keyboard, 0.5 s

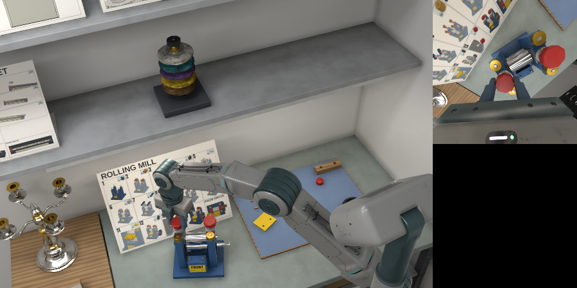R -202 1219 955, 0 100 0, 89 0 -45, 39. Base. Camera 1417, -4 68 73, 100 6 0

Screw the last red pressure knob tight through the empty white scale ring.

> d1 e48 x10
